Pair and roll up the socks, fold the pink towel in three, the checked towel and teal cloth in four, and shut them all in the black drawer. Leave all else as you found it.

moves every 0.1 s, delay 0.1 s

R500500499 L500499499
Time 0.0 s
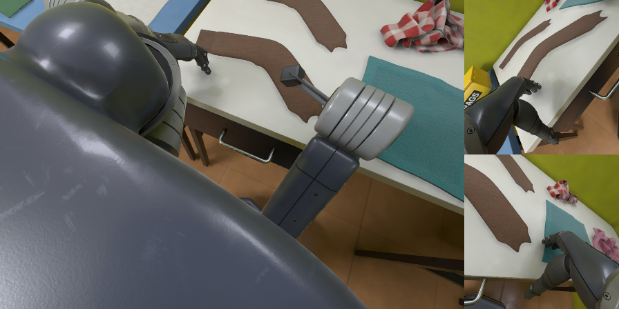C569 R550601301500600500572500569096t515488623i521606624m504606625r487607622l472604602e502607240 L473602335500600500428500431096t515512623i521394624m504394625r487393622l472396602e415604280 E546569

E490495
E466482
E432465
E400449
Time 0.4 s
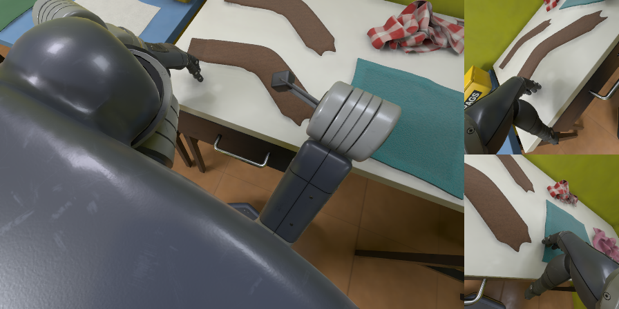C565 R542602305500600500563500578096t515488623i521606624m504606625r487607622l472604602e501608239 L461603330500600500437500423096t515512623i521394624m504394625r487393622l472396602e410605268 E539565

E380439
E376436
E389443
E418458
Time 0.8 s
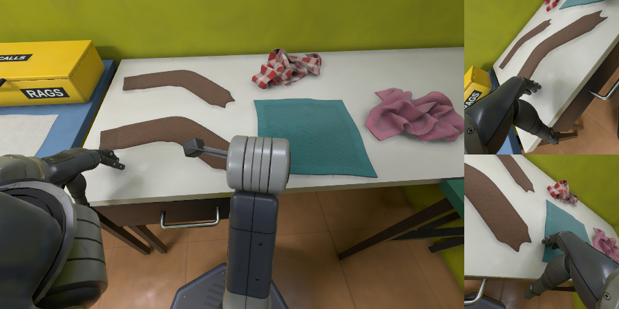C550 R502607314500600500517500599096t515488623i521606624m504606625r487607622l472604602e498612236 L419608296500600500483500401096t515512623i521394624m504394625r487393622l472396602e405609216 E509550

hold
hold
hold
hold
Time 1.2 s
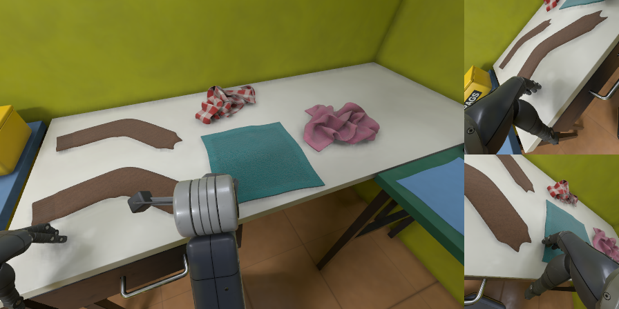C545 R488609312500600500501500600096t515488623i521606624m504606625r487607622l472604602e498614235 L410609281500600500499500400096t515512623i521394624m504394625r487393622l472396602e409611201 E500545

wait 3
E495499
E477499
E448497
E415496
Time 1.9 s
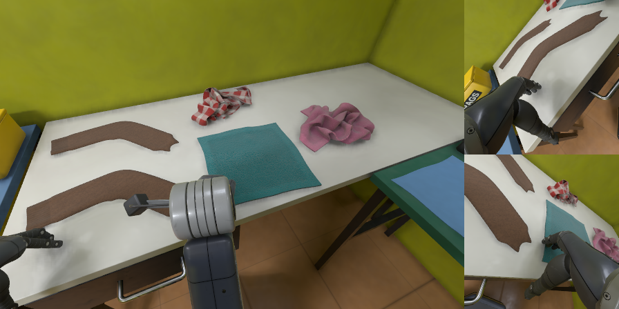C545 R486609312500600500498500600096t515488623i521606624m504606625r487607622l472604602e497614235 L409609279500600500502500400096t515512623i521394624m504394625r487393622l472396602e409611198 E499545

E386495
E365494
E356493
E360493
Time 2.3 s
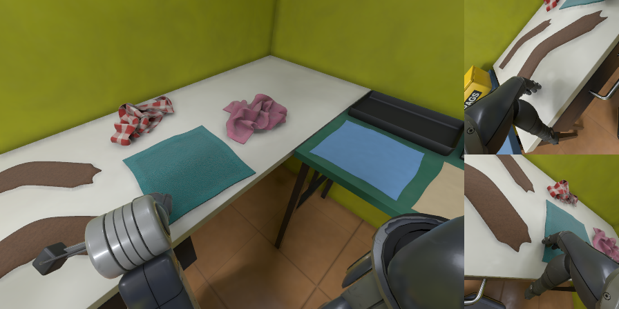C544 R453609298500600500456500590096t515488623i521606624m504606625r487607622l472604602e496614234 L397610236500600500544500410096t515512623i521394624m504394625r487393622l472396602e431612163 E474544

E376494
E403496
E437497
hold
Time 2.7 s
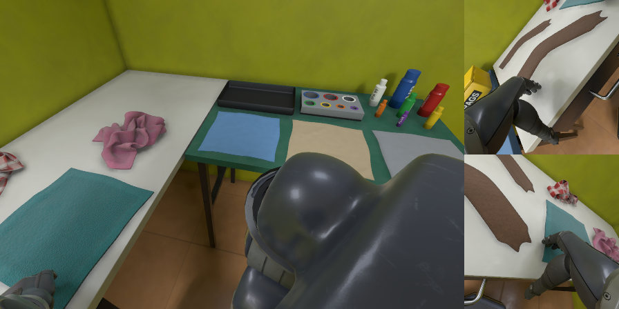C542 R422610260500600500413500549096t515488623i521606624m504606625r487607622l472604602e494615231 L411610177500600500587500451096t515512623i521394624m504394625r487393622l472396602e481612136 E439542

hold
hold
hold
hold
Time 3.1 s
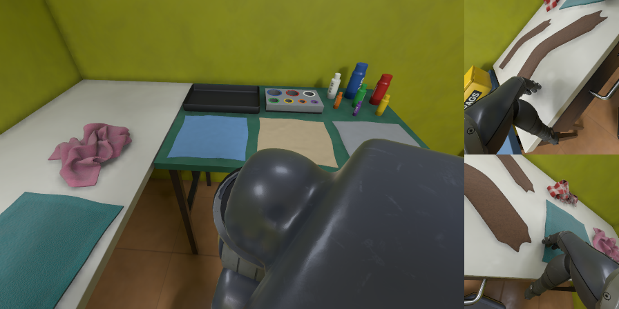C542 R420610254500600500410500543096t515488623i521606624m504606625r487607622l472604602e494615231 L415610170500600500590500457096t515512623i521394624m504394625r487393622l472396602e488612135 E435542

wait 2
E507500
E523498
E546496
E572494
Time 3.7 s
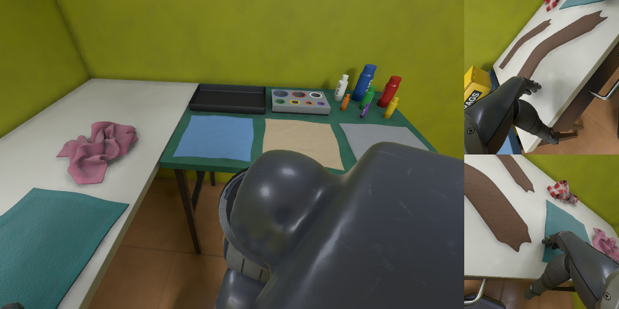C541 R422610261500600500413500550096t515488623i521606624m504606625r487607622l472604602e494615231 L411610177500600500587500450096t515512623i521394624m504394625r487393622l472396602e480612136 E440542

E598492
E621489
E640487
E656486
